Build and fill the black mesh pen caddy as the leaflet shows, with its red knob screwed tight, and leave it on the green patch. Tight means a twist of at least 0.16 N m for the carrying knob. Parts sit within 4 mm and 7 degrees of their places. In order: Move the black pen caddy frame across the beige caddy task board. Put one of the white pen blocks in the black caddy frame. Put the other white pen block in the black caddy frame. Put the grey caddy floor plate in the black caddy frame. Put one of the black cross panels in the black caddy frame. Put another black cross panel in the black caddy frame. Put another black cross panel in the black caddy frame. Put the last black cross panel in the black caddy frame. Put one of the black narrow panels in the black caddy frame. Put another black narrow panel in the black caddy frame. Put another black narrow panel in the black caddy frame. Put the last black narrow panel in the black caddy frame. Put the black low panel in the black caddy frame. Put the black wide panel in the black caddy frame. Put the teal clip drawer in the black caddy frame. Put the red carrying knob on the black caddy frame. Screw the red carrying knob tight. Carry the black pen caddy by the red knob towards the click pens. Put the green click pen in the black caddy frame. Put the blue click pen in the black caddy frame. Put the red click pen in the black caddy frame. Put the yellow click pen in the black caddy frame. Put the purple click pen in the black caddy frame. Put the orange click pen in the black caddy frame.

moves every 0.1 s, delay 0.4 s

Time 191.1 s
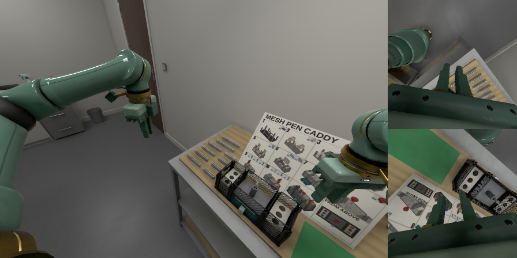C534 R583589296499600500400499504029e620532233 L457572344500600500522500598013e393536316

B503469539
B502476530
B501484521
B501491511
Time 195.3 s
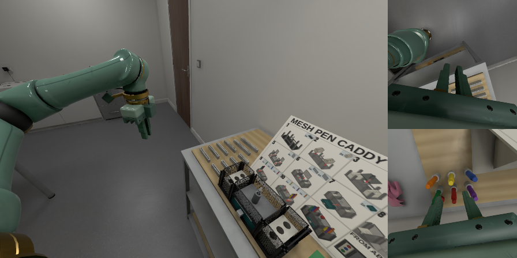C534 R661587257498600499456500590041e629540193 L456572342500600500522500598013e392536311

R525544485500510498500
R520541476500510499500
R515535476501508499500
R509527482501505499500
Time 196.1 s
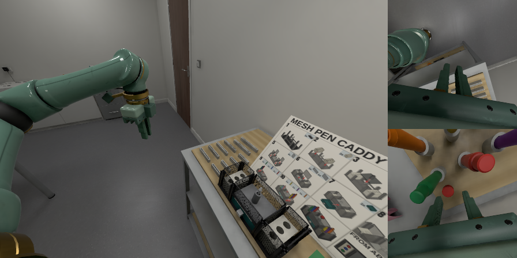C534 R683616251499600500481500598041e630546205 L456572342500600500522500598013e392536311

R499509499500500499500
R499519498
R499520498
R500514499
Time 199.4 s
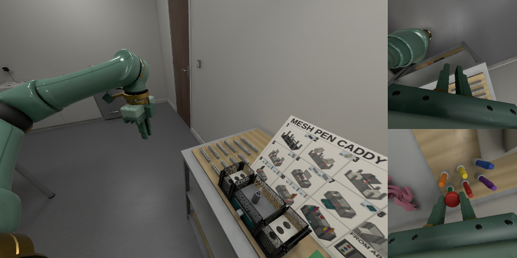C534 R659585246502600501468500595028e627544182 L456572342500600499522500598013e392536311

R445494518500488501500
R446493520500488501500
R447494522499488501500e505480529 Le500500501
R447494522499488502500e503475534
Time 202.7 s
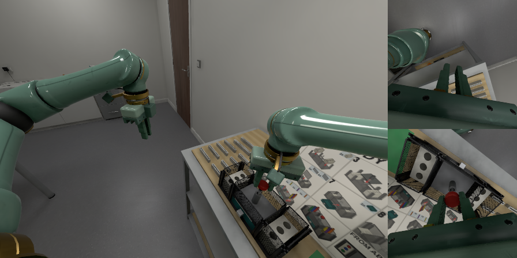C534 R550594308501600501406501535028e603531260 L456572342500600499522500598013e393537311

hold
R500499499
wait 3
R500503500500507500500e501503500
R500505500500517500500
R500504499500529500500
R500504499500539500500
R500504499500543500500
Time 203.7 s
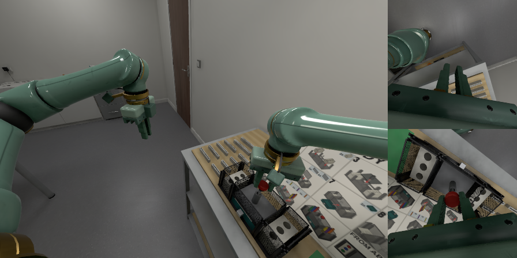C534 R550594308501600501408500538028e603531260 L456572342500600500522500598013e393537311

R500504499500541500500
R500504499500527500500
hold
hold
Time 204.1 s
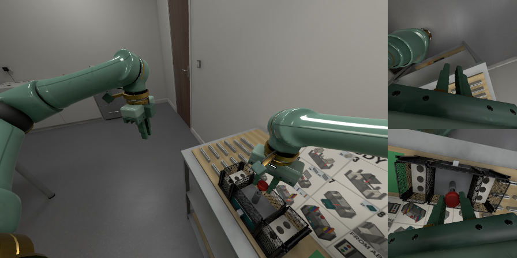C534 R550594308501600501437500578028e602526260 L456572342500600500522500598013e393537311

hold
R500504500500500500511
hold
hold
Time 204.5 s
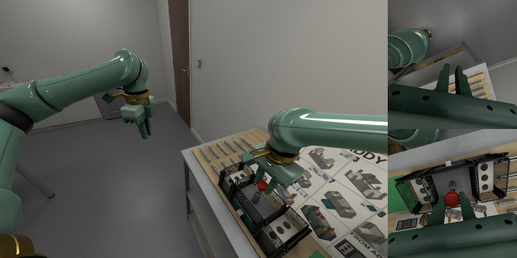C534 R550594308500600501458499591028e601524260 L456572342500600500522500598013e393537311

L500500500
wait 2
R500498499500497500500
R500496498500490500500
R500496499499477500500
R500498500499461501500
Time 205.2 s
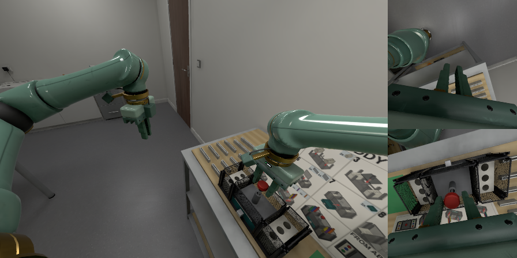C534 R550596308501600501458500591039e601524260 L456572341500600499522500598013e392537311

R500499500499450501500e506522502
R500499499500447500500
R500500499500446500500
R499500500500446501500
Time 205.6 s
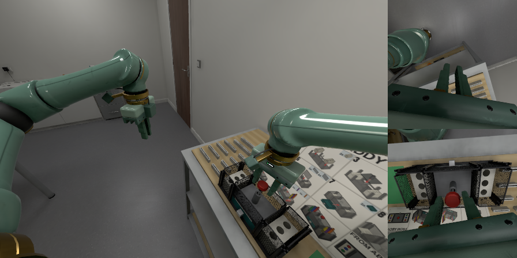C534 R550594308500600500430500572039e602527260 L456572342500600500522500598013e393537311

R499500500500446501500
R500500499500446500500
R500500499500446500500
R500499500500446501500e500521501
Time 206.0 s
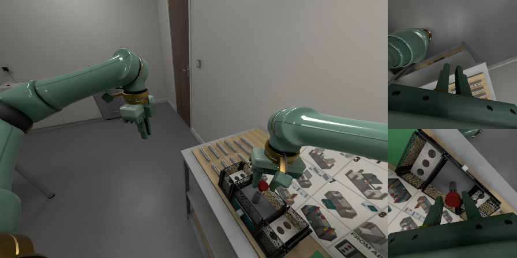C534 R550594308500600500401500511039e603533260 L456572341500600499522500598013e392536311

R500499500500446501500
R500500499500445500500
R499501499500446500500
R499500500500446500500e497521502
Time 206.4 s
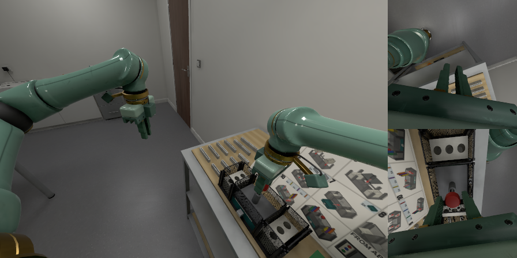C534 R550594308500600500428500430039e604543261 L456572341500600499522500598013e393536311

R500500500501446501500
R500500500501446501500
R500499499500446500500
R499499499500446500500e493519502
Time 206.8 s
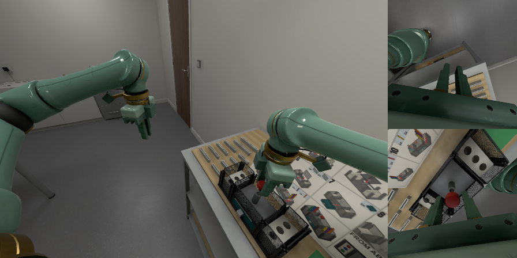C534 R550594308500600500500500400039e604552262 L456573342500600500522500598013e393537311

R499500500500446500500e495515501
R500500500500446500500e498505500
R500499500500446500500e500500500
R500499499500446501500e500500500
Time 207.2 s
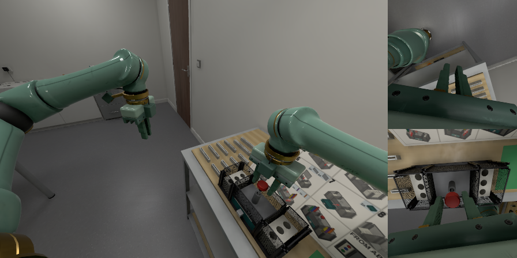C534 R550594308500600500571500430039e602559262 L456572342500600500522500598013e393537311

R500500499500446501500e501502499
R500500500501446501500e501500499
R500500499501446500500e500500500
R500499499500446500500e500500500
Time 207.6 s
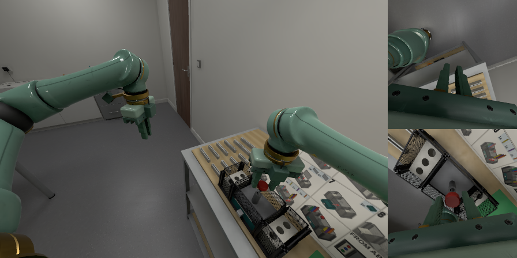C534 R550594308501600500600499491039e601561262 L456573342500600500522500598013e393537311

R500500500500457500500
R500500500500479500500e500501500
hold
R500499499500500500500
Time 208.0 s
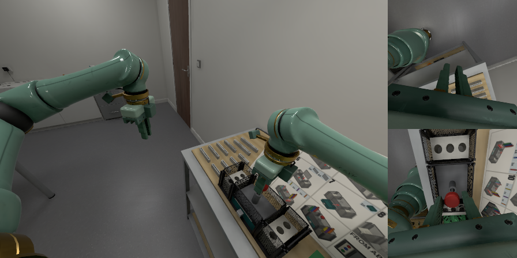C534 R550594308501600500576499565039e601561262 L456572342500600500522500598013e392537311

R500499499500500500461
hold
R500500500
hold
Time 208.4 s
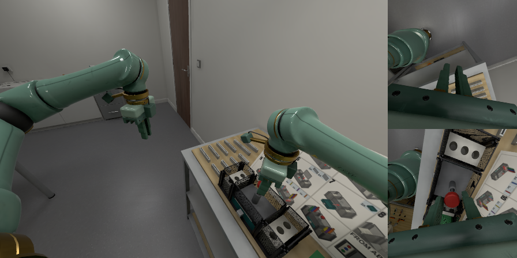C534 R550594308501600500555499584039e601561262 L456572341500600499522500598013e392537311

R500501500500504500500
R500502500500512500500
R500503500500525500500
R500503500500541500500
R500503500500551500500
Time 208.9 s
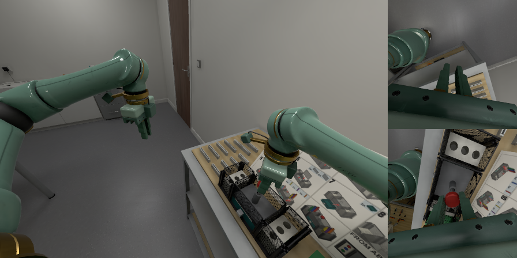C534 R550594308501600500555500584028e601561262 L456572342500600500522500598013e393537311

R500503500500555499500
R500503500499556499500e503484499
R500503500499556499500
R500503500500556499500
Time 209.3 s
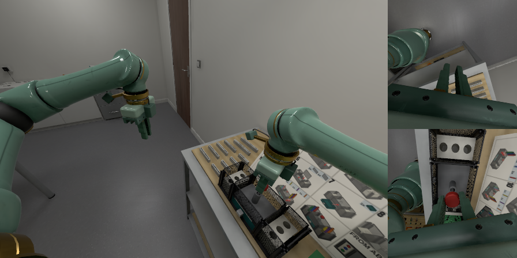C534 R550594308500600500580500560028e602558262 L456572342500600500522500598013e393537311

R500503499500556499500
R500504499499556499500
R500504499499555499500
R500504499499555499500
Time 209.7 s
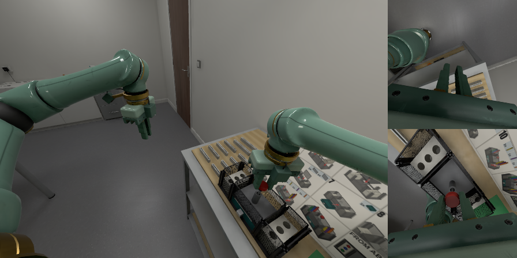C534 R550595308500600500599500485028e604550262 L456573342500600500522500598013e393537311

R500504499499556499500
R500504499499556499500
R500504499499556499500
R500504499499556499500
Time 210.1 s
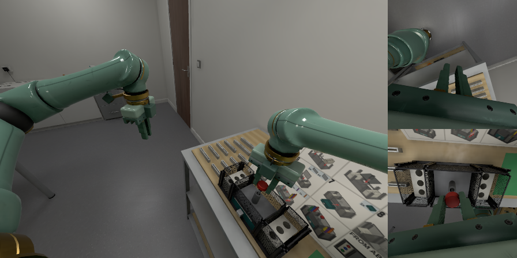C534 R550595308500600501558501418028e605542261 L456573342500600500522500598013e393537311

R501504499499556499500
R501504499499555499500
R501504499499555499500
R501504500499556499500
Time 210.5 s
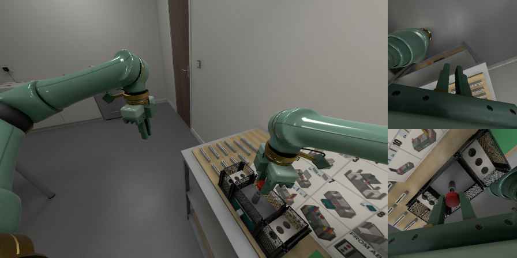C534 R550595308500600501481501402028e604533261 L456573342500600500522500598013e393537311

R501504500499556500500
R501504500499556499500
R501504499499556499500
R501504499499556500500
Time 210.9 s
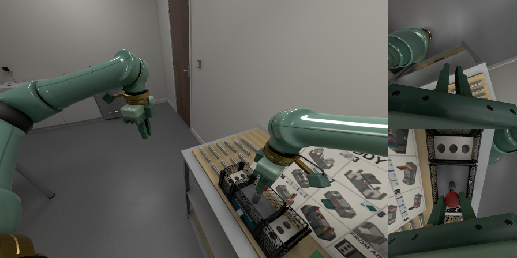C534 R550595308500600501412501453028e601523260 L456573342500600500522500598013e393537311

R501504499500555499500
R502504500500544499500
R502504500500523499500
hold
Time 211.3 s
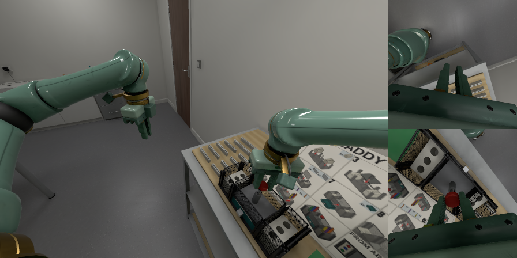C534 R550595308500600500402500522028e598517260 L456573342500600500522500598013e393537311

hold
R502503500499500499511
hold
hold
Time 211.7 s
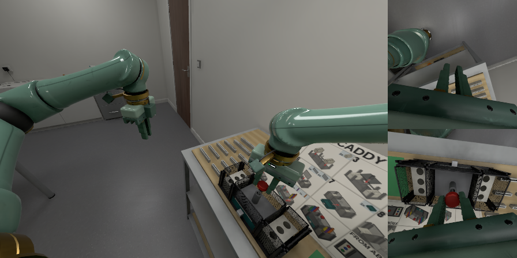C534 R550595308500600500431500573028e594511259 L456573342500600500522500598013e393537311

R499500499
R499499499501499500500
R500498499500493500500
R500497500500485500500
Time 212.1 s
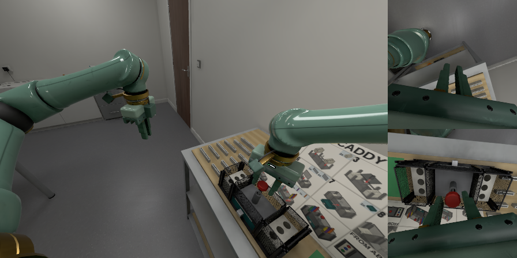C534 R550595308500600500432501573039e593511259 L456573342500600499522500598013e392537311

R500498500500469501500
R500499499500454501500
R500500499500446501500
R500500500500445500500
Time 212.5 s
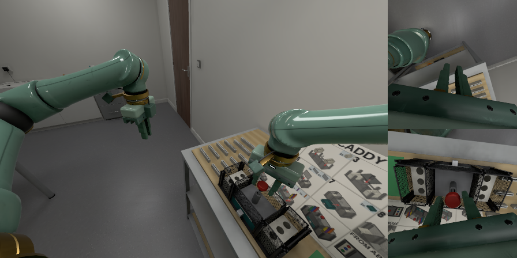C534 R550595308501600500427501568039e594512259 L456573342500600500522500598013e393537311

R499500500500445500500
R500500499500445500500
R500500499500445501500
R500500500500445501500
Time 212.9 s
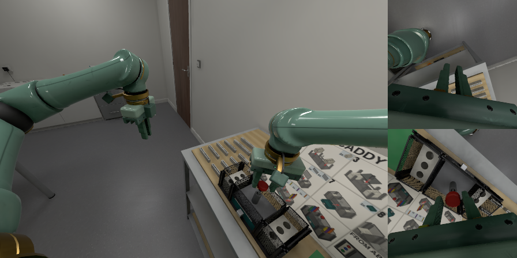C534 R550595308500600500402500519039e598518259 L456573342500600500522500598013e392537311

R500500500500445500500
R499500499500445500500
R499500499500445500500
R500500500500445500500
